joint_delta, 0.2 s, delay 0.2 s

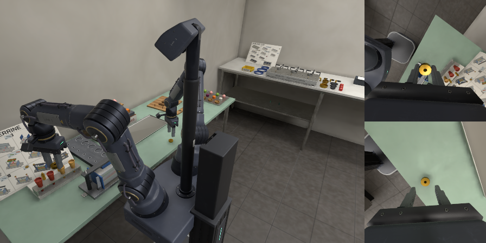R joints 19 20 -11 118 -25 34 -73, 343 -378 74, 0 0 -100, 89 -46 0, 50. L joints 16 -6 5 102 -19 80 108, 332 350 314, 0 -1 -100, 90 44 -1, 30. Torso joints 580. Base. Camera -411 613 888, 48 -72 -50, -82 -57 3

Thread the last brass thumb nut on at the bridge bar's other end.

R513576486503482416517500 L500499500500500500500470 B500500500
